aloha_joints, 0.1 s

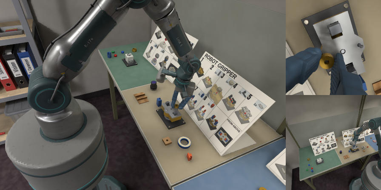R joints 4 41 106 7 39 -59, 538 -11 72, -11 9 -99, -76 64 14, 21. Torso joints 255. Base. Camera 102 -575 706, 33 70 -63, 91 -42 0
[0.061, 0.713, 1.855, 0.130, 0.686, -1.036, 0.23, 0.255, 0.000, 0.000, 0.000]

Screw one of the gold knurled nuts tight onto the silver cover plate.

[0.077, 0.699, 1.887, 0.219, 0.622, -0.604, 0.00, 0.255, 0.000, 0.000, 0.000]
